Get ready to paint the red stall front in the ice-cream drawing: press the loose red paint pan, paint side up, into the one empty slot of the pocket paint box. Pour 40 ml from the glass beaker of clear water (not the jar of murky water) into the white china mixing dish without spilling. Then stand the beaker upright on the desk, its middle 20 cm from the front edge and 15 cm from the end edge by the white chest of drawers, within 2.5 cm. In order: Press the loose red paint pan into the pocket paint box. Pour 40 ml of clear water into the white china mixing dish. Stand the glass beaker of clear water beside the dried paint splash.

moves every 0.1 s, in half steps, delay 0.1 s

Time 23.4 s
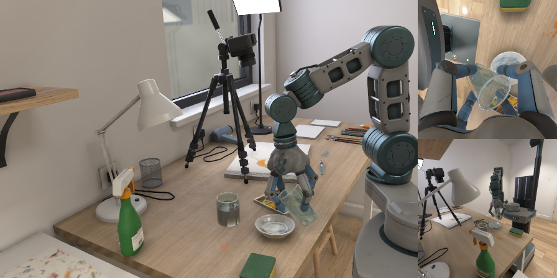C517 R553617470513599495462510592064t500458657i540500656m500540656r457500657e609519475

R475482493501492511500i479494493m493477492r535495484
R459476489504488519500i479494493m493477492r535494484
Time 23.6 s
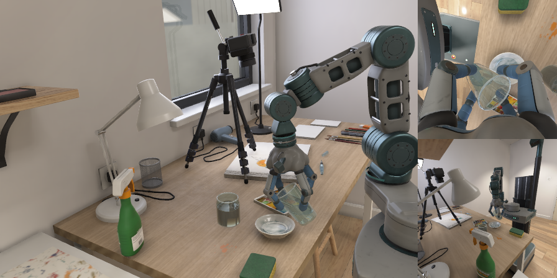C517 R552616470511599495460509591064t500458657i540500656m500540656r457500657e609519475

R444476486505486525500i479494493m493477492r535494484
R433480483504484528500i479494493m492477492r535494484
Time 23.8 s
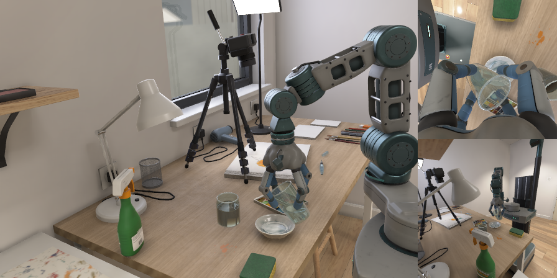C517 R545613468501600497454503589064t500458657i540500656m500540656r457500657e610519474

R425488480505482529500i480494493m492477492r535494484
R422500480505482529500i480494493m492477492r535494484
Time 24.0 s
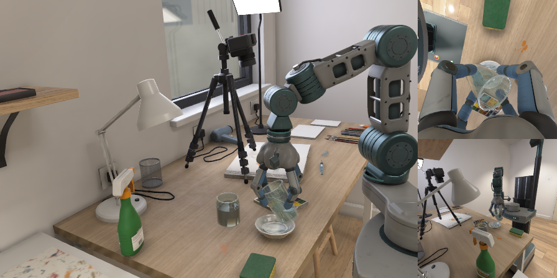C517 R539612467493600498450498586064t500458657i540500656m500540656r457500657e610519474

R422508480505482529500i480494493m492477492r535494484
R423516481506482531500i480494493m492478492r535494484
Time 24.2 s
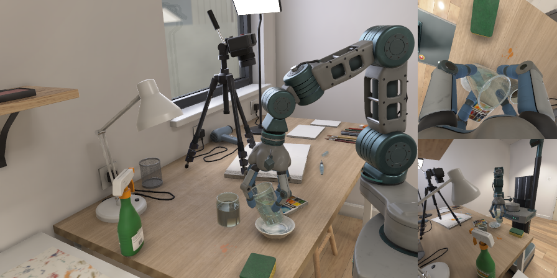C517 R530612465483599499445491583064t500458657i540500656m500540656r457500657e608519474

R423522481506482531500t499522493i480494494m492478493r535494484
R426526482506482531500t499522493i480493494m492478493r535494484
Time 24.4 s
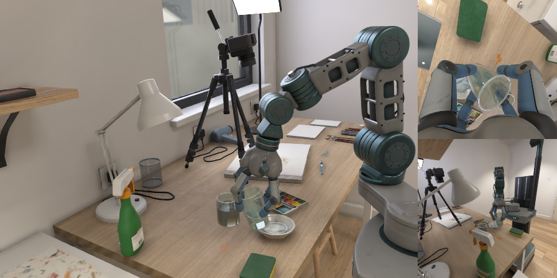C517 R522614463472596500441483579064t500458657i540500656m500540656r457500657e604519473

R428528483506482531500t499522493i480493494m492478493r535494484
R434532484505482529500t499522493i480493494m492478493r535494484
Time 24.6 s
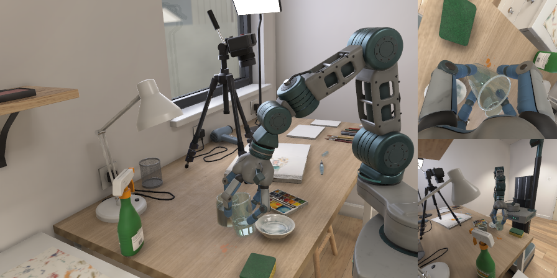C517 R513617461462592500438475574064t500458657i540500656m500540656r457500657e600520472

R447534487504486523500t499522493i480493494m492478493r535494484e462516489
R463536491502490515500t499522493i480493494m492478493r535494484
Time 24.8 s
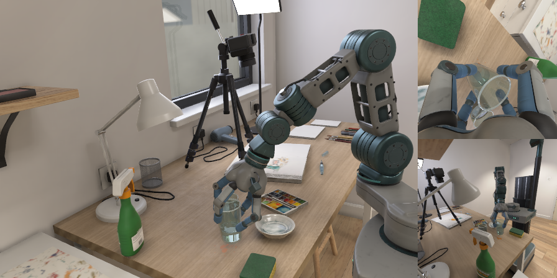C517 R506620459453588498436467570064t500458657i540500656m500540656r457500657e596520471

R481532495500494509500t499521493i480493494m492478493r535494484
R493528499500498504500t499521493i481493494m492478493r535494484
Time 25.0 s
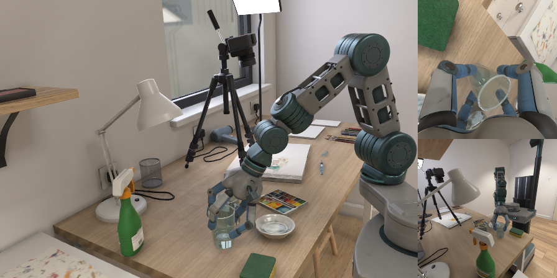C517 R503624458449586497436464568064t500458657i540500656m500540656r457500657e592522470

R500520500t499522493i481493494m492478493r535494484
R503510501i481493494m492478493r535494484
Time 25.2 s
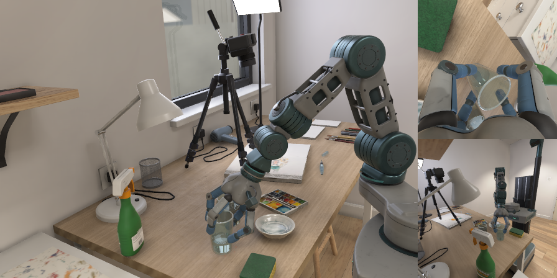C517 R502627458448586497436463567064t500458657i540500656m500540656r457500657e590523469

R500504500t500512496i489497497m497488496r520497493
Rt500501500i499500500m500499500r502500500
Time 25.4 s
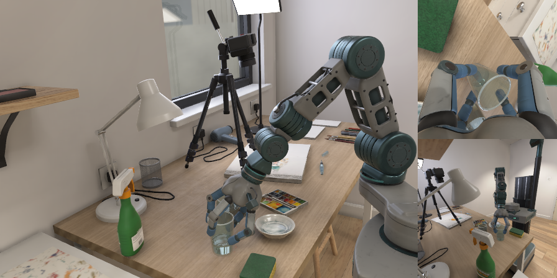C517 R503628458448586497436463567064t500458657i540500656m500540656r458500656e589524469

Rt500498500i502500500m500502500r498500500
Rt500496500i504500500m500504500r496500500
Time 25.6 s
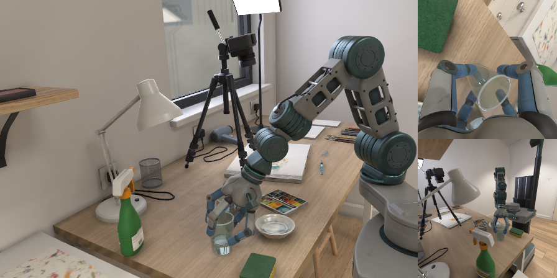C517 R502628458448585497436463567066t500456657i541500657m500542656r456500657e589524469

Rt500491500i510500500m500510500r491500500
Rt500483500i518500500m500518500r483500500
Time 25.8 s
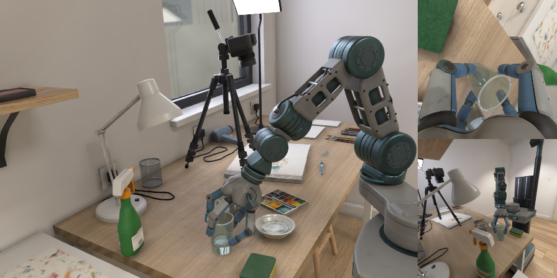C517 R502628458448586497436463567071t500454657i544500657m500544657r454500657e589524469

Rt500487501i515500501m500514501r487500501
Rt500493501i509500501r492500501
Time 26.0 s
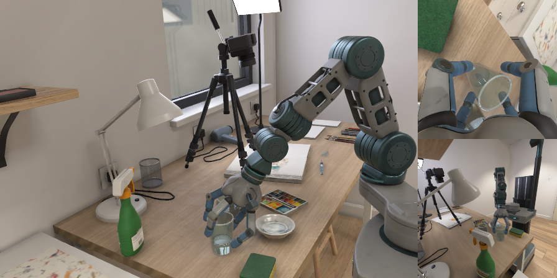C517 R503628458448586497436463567091t500444657i553500657m500554657r445500657e589524469

Rt500499500
Ri501500500
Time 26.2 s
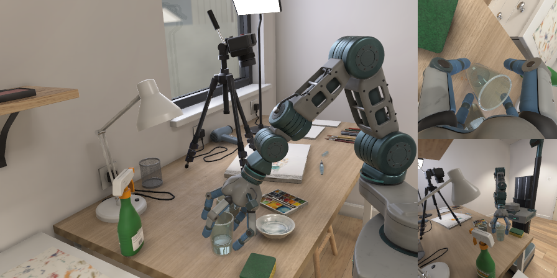C517 R503628458448586497436463567100t500440658i559500658m500558657r440500658e589524469

hold
hold
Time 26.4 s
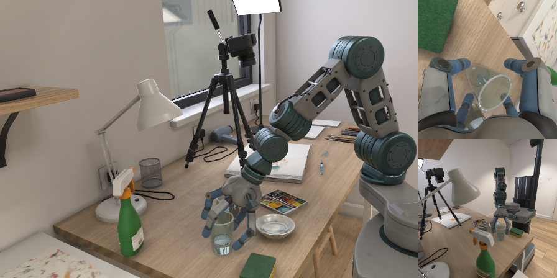C517 R502628458448586497436463567100t500440657i559500658m500559658r440500658e589524469

R503490501
R507476501
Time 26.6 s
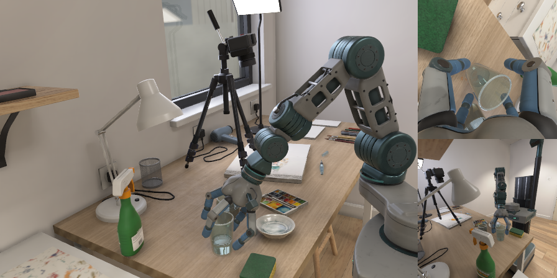C517 R503628458448586497436463567100t500440657i559500658m500559658r440500658e589524469

R514456501
R519440501
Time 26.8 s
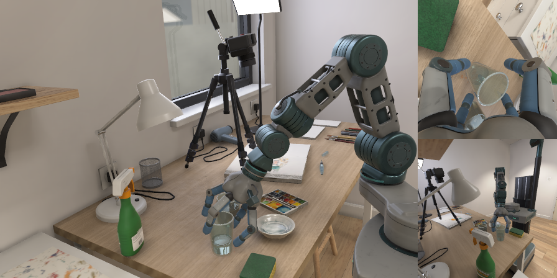C517 R504625458448586497436463567100t500440657i559500657m500559658r440500658e591523470

R523428501
R526426501
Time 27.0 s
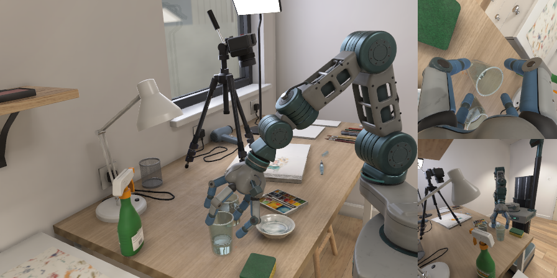C517 R506618458448585497436463567100t500440657i559500657m500559658r440500658e596521471

R531432501
R533440502
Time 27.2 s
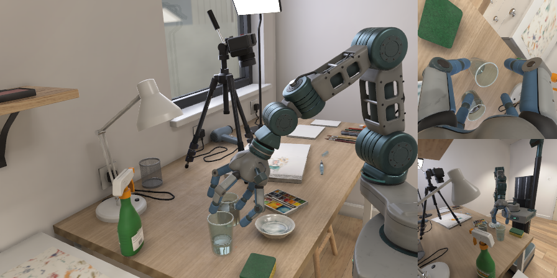C517 R509610458448585497436463567100t500440657i559500657m500559658r440500658e603520472

R526458501
R519474501
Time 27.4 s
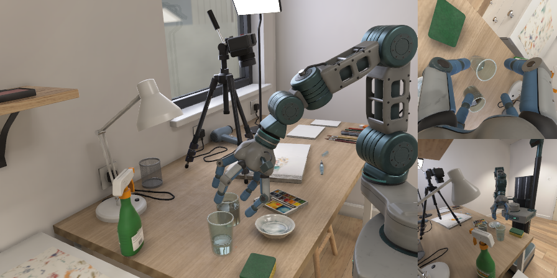C517 R512604458448585497436463567100t500440657i559500657m500559658r440500658e609519473

hold
R503496501
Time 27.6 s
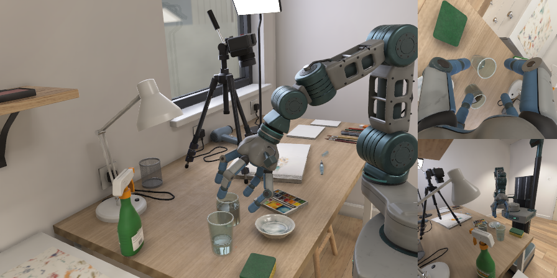C517 R514602458448585497436463567100t500440657i559500657m500559658r440500658e612519474

hold
hold
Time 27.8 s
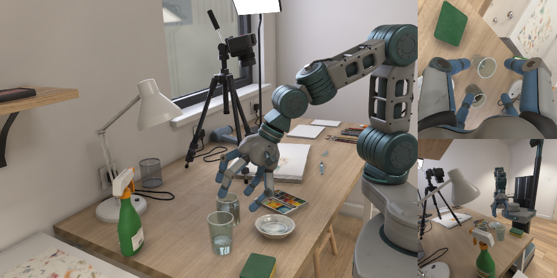C517 R514602459448586497436463567100t500440657i559500657m500559658r440500658e613519474

hold
hold
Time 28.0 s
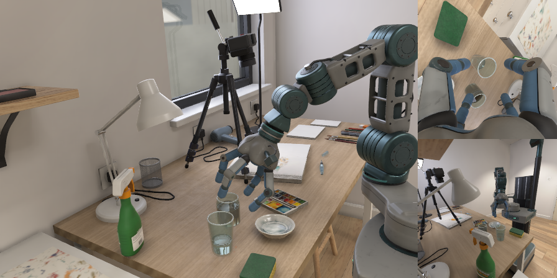C517 R514602459448586497436463567100t500440657i559500657m500559658r440500658e613519474

hold
hold
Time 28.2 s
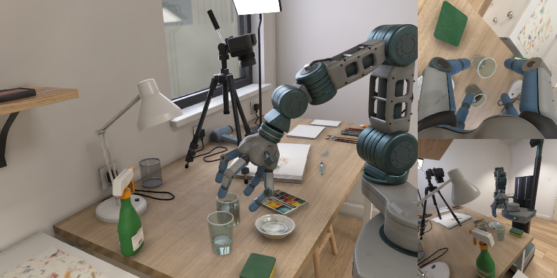C517 R514602459448586497436463567100t500440657i559500657m500559658r440500658e613519474

hold
hold
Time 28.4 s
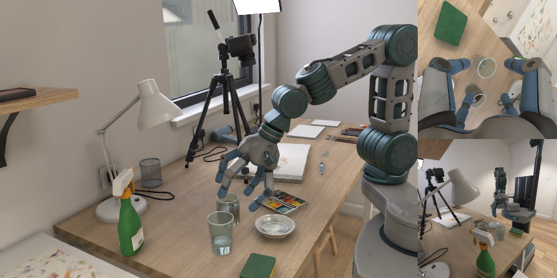C517 R514602459448586497436463567100t500440657i559500657m500559658r440500658e613519474

hold
hold
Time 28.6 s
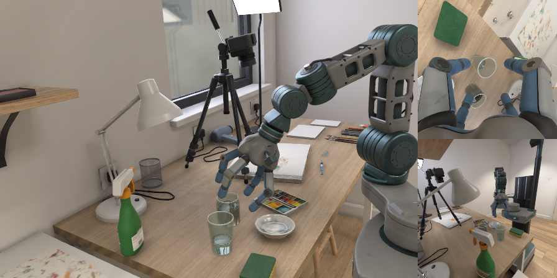C517 R514602459448586497436463567100t500440657i559500657m500559658r440500658e613519474

hold
hold
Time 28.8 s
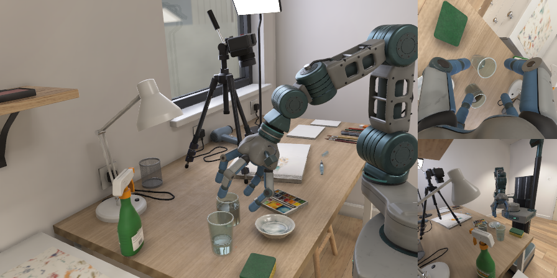C517 R514602459448586497436463567100t500440657i559500657m500559658r440500658e613519474

hold
hold
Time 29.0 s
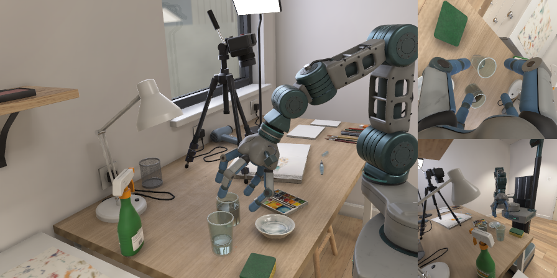C517 R514602459448586497436463567100t500440657i559500657m500559658r440500658e613519474

done
